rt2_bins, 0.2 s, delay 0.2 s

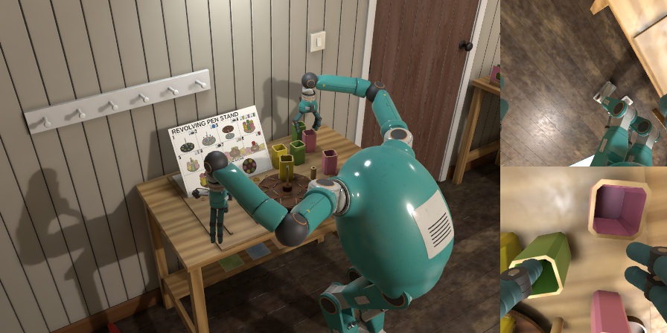R 555 -225 939, 1 3 -100, -40 -92 -3, 71, tips 0 -45 145, 12 44 147, -12 44 147. L 261 548 1009, 0 0 -100, 61 -79 0, 126, tips 0 75 145, 12 -74 147, -12 -74 147. Base. Camera -673 1273 1998, 61 -57 -55, -69 -72 -3

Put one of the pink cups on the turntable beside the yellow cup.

0 131 121 126 127 129 127 110 128 128 128 128 128 128 128 128 128 128 128 128 128 128 128 0 128 128 128 128 128 128 128 128 128 128 128 128
